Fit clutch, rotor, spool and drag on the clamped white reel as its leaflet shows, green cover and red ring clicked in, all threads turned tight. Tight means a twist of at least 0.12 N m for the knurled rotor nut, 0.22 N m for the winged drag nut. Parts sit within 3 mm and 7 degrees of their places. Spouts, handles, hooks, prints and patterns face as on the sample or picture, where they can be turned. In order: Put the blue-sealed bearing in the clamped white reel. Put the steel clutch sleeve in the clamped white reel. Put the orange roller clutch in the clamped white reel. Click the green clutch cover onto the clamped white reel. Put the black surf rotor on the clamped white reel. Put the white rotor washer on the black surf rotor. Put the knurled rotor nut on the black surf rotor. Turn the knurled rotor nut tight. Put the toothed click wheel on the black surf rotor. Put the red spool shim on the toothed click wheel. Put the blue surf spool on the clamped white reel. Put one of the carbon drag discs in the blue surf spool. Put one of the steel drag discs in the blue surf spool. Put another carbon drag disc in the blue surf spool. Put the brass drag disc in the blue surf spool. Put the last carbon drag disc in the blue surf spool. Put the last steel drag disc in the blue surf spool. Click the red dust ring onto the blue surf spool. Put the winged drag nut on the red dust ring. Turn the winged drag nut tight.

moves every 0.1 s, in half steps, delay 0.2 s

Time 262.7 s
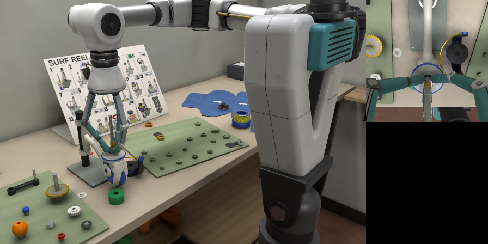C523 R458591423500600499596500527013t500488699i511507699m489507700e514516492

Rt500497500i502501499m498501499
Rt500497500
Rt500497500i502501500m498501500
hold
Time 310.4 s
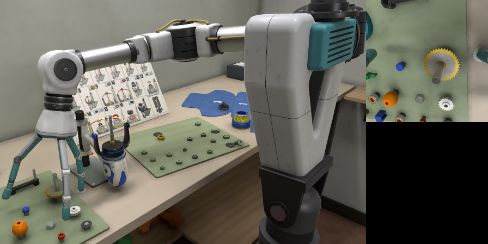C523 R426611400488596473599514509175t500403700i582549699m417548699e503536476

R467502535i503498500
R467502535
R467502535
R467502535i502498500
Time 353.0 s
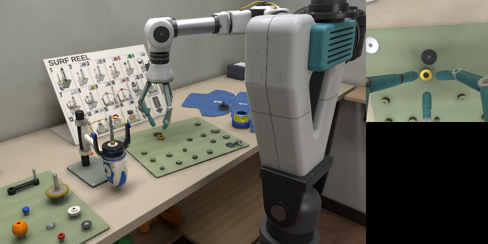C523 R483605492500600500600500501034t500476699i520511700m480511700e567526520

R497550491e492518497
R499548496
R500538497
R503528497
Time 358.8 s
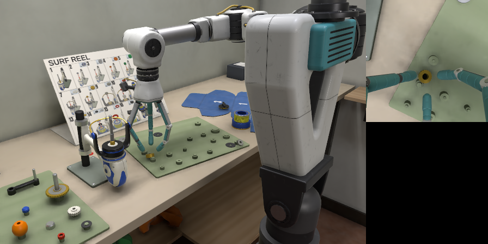C523 R477609460500600500584500555039t500474699i522513700m478513699e546528514

R500524497
R500516497
R501508501
R504502504
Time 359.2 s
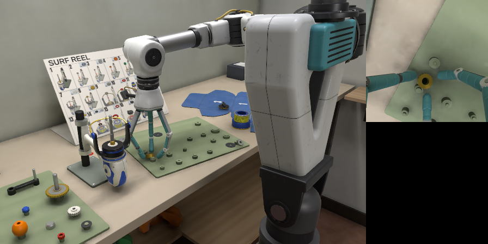C523 R477615459500600500584500555039t500474699i522513700m478513699e546531514

R507500507
R510498507
R510498507
R508498506
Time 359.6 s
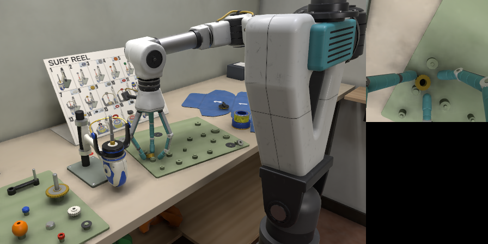C523 R478616461500600500584500555039t500474699i522513700m478513699e547532514

R504498504
hold
hold
R501498499
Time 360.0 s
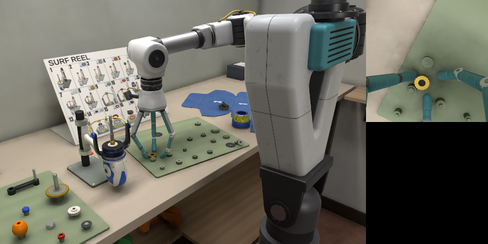C523 R479616462500600500584500555039t500474699i522513700m478513699e549532515

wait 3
R496498490
R493500484e492496497
R493500484
hold
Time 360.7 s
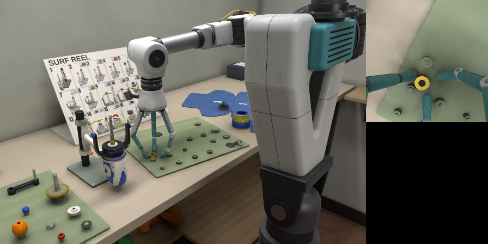C523 R479616462500600500584500555039t500474699i522513700m478513699e549532515

hold
Ri499498500
hold
Ri499497500
Rt500504500i496496500m504498500
hold
R499500496499500501500t500504500i495496500m504498500
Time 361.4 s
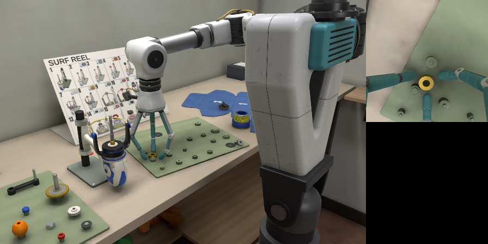C523 R479616460500600500584499555040t500474699i523514700m478513699e547531514

Rt500504500i495496499m504497500
R501500496t500504500m504497500
R501500496t500504500i495496499m504498500
Rt500504500i496498500m504498500
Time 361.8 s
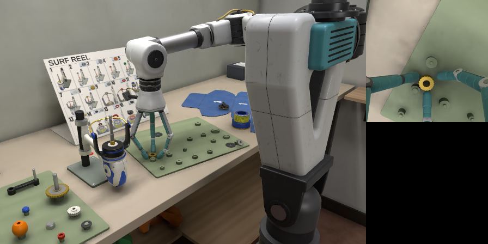C523 R478616460500600500584500555030t500480699i520513700m482510699e548531514

Rt500504500i497498500m504497500
Rt500501500i499500500m501499500
Rt500504499i494496498m506496498
Rt500506498i492495497m509494497
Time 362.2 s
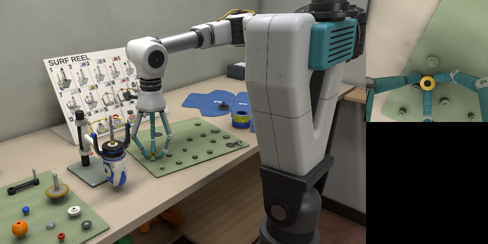C523 R479616460500600500584500555023t500483700i516509699m485509700e548531514

Rm509494496
Rt500507498i492495498m510494497
hold
hold
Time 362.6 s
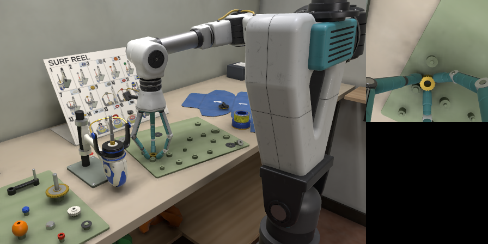C523 R479616460500600500584500555021t500484699i515509699m486509699e548531514

R500488497i492495497
R500474497
R500452497
R499434496500502500500
R495410486500510500500
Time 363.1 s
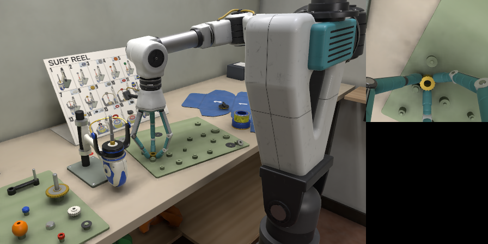C523 R479615460500600500584500555020t500484699i515509699m486508700e548531515

R488392473500516500500
R482380456501518499500
R475378446501516499500
R470382437500516500500
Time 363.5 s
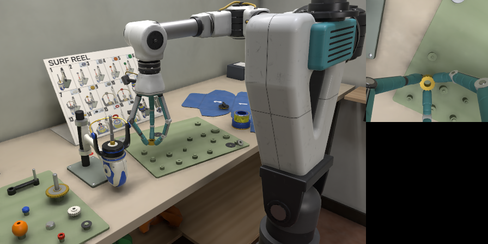C523 R478602459499600500586501551020t500484699i515509699m486508700e547525514

R466388433500516500500e444436465
R459398423500516500500
R453406414500518500500
R448418406500520500500
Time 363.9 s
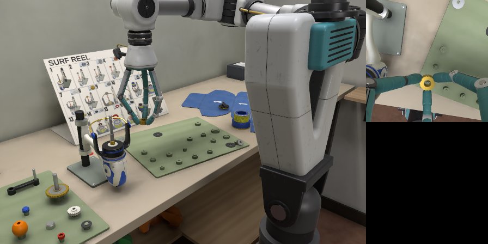C523 R473582450499600500591500542020t500484699i515509699m486508700e538514510

R445430400500522500500
R448448403500522500500
R453468412500522500500
R467494437500522500500
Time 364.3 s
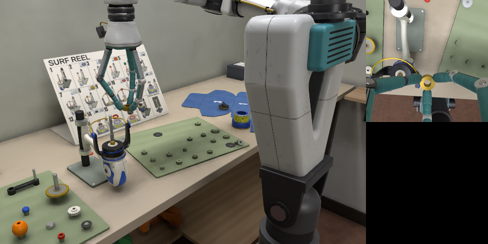C523 R465567435500600500595500532020t500484699i515509699m486508700e525505499

R482512464499518501500
R493516484499512501500
hold
hold
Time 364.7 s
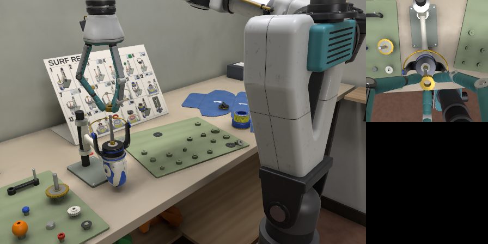C523 R458565423500600500598500520020t500484699i515509699m486508700e516502490

hold
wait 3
R500500497
Ri493494497m510496497
hold
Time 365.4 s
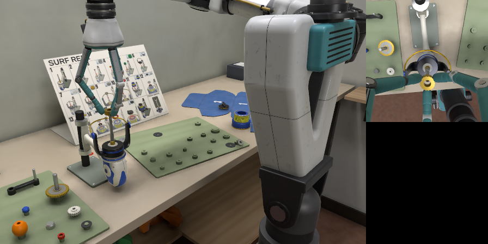C523 R458566423500600500598500518020t500484699i515509699m486508700e515503490

hold
R500510497
R500522497i491495497m508494497
R500538497
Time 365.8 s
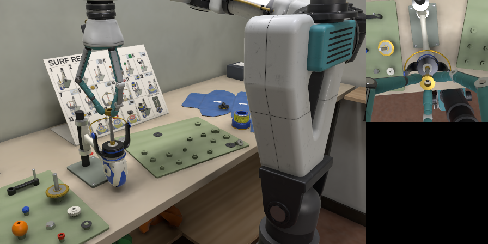C523 R458566423500600500598500518020t500484699i516508699m487509699e515503490

R500548497
R501550496
R501546496
R500536497
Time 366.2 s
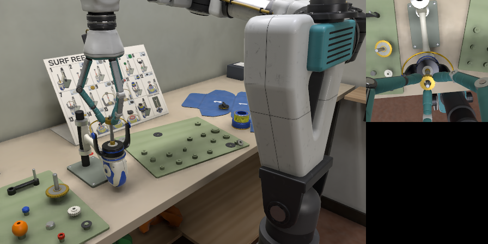C523 R458573423500600500598500518020t500484699i515508699m486509699e515506491

R500526497
R500516497
hold
hold
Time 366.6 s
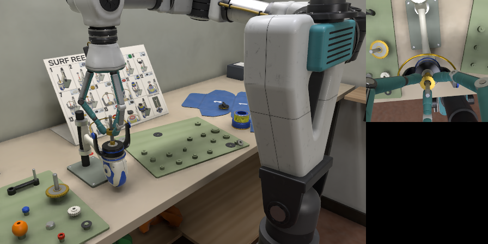C523 R458579423500600500598500518020t500484699i515508699m486509699e515509491

hold
Ri491496497m508494497
hold
Rt500503499i495498499m504497499
Rt500499500i501499500m500501500
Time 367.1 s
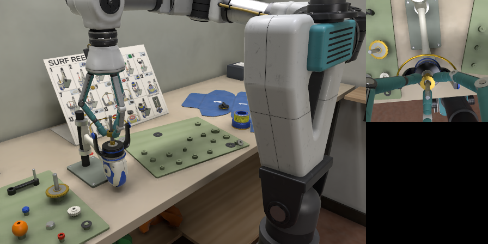C523 R458580423500600500598500518020t500484699i515508699m486509699e515510491

Ri501500500m500501500
Rt500499500i502500500m499501500
Rt500498500i502501500m498501500
Rt500497500i503501500
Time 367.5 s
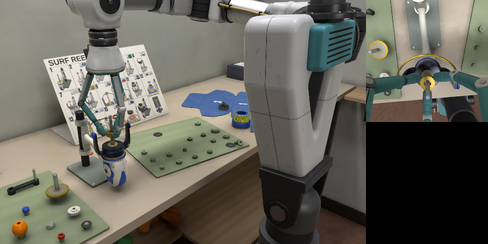C523 R458580423500600500598500518023t500483699i516509699m485510700e515510491

Rt500497500i502501500m497501500
Rt500498500i500501500
hold
hold
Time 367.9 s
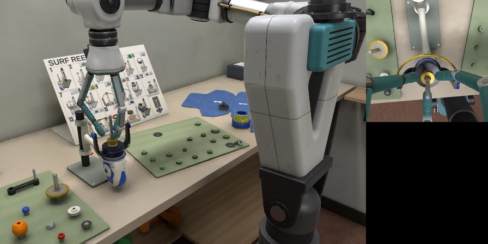C523 R458580423500600500598500518029t500479700i519510699m482511700e515510491

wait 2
R501482499
R501464499
R501446499
R501444499
R500456497
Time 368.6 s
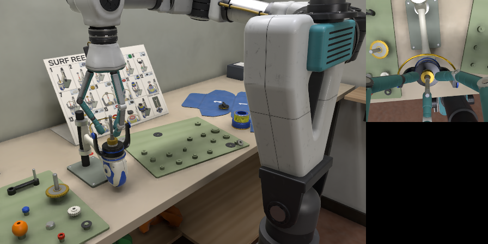C523 R458578423500600500598501518030t500479700i519511699m481511700e515509491

hold
hold
hold
hold
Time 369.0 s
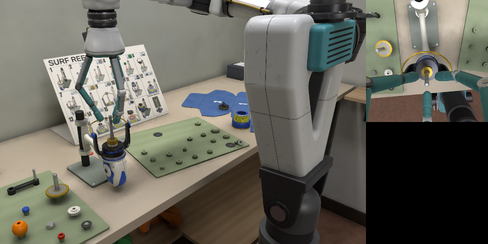C523 R458570423499600500598501518030t500479700i519511699m481511700e515505491

Rt500496501i503502501m497502501
Rt500478505i519511505m481511504
Rt500452505i542524505m458524505
Rt500444500i554531499m446531499
Rt500452494i543525494m457525494
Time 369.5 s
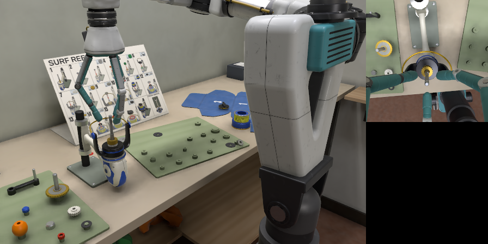C523 R458570423500600500598500518045t500471702i525515702m475515702e515505491

Rm477513494
hold
Rt500497500
hold
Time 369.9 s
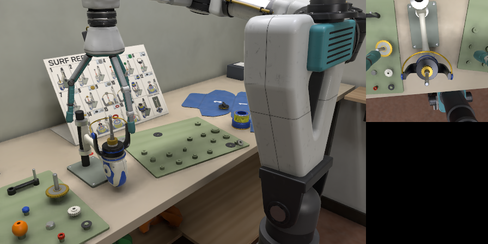C523 R458570423500600500598500518175t500406700i581547700m419547700e515505491

R500498497500480500500t500507500i495497500m505497500
R500498497500442500500t500512500i490494500m510494500
R500498497500408500500t500511500i489494500m510494500
R500498497500388500500t500511500i490494500m510494500
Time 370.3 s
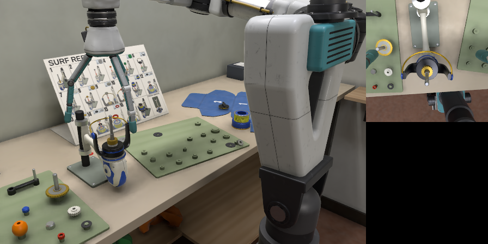C523 R458570423500600500597500523170t500409700i579546699m421546700e515505491

R500500497501382501500t500511500i489494500m510494500
R500500497501380501500t500511500i489494500m510494500
R500498497500380500500t500511500i489494500m510494500
R500498497500380500500t500510500i495497500m508495500
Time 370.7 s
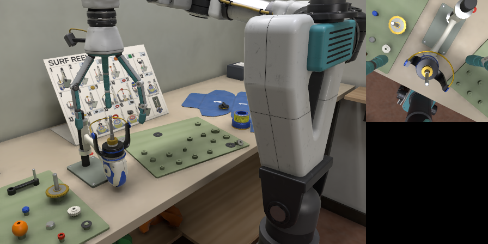C523 R458570423500600499565501576137t500425700i564537699m435538700e515507491

R500498497500380500500t500504500i496497500m504498500
R500500497500380500500
R500498497500380500500t500509500i486492500m512493500
R500498497500380500500t500502500i499500500m501499500
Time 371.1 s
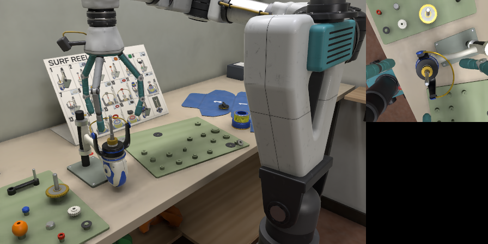C523 R458570423500600499501501600118t500435700i556532699m444532700e514510491

R500498497500400500500
R501498496500438500500
R500498497501472501500
Ri501500500
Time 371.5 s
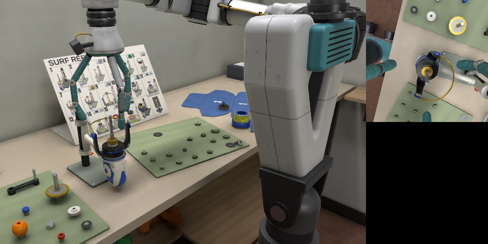C523 R458570423500600499441501580112t500437700i554531699m446531700e514512491

R500498497
hold
R500504497
R500528497
R500556497
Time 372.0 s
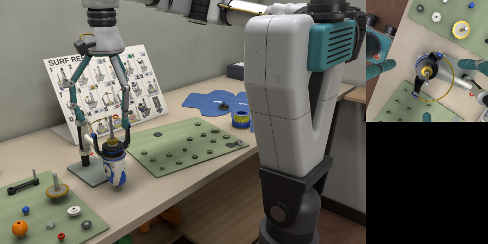C523 R458570423500600500435500576114t500437700i555532699m445531700e514512491

R500584497
R500596497
R500590497e503542506
R501572496
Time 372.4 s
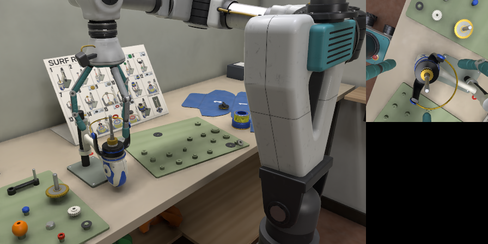C523 R458578423500600500435500576114t500436700i555532699m445531700e514516491

R501542496
hold
R500504497
hold
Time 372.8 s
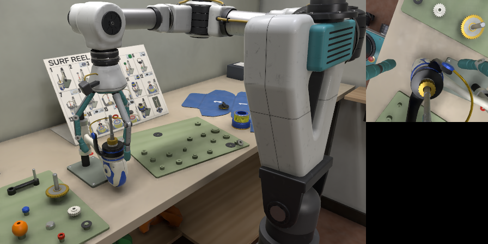C523 R458591423500600500435500576114t500436700i555532699m445531700e514522492

hold
Rt500505500i495497500m505498500
Rt500510500i490494500m510495500
Rt500511500i489494500m510494500
Rt500511500i489494500m510494500
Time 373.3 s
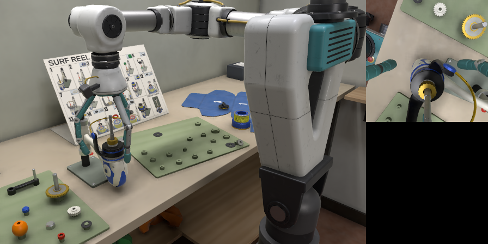C523 R458592423500600500435500576108t500440700i552530699m448530700e514523492

Rt500512499i489494495m510494498
Rt500512491i490494487m510494490
Rt500512479i490494476m510494480
Rt500512471i490494475m510494472
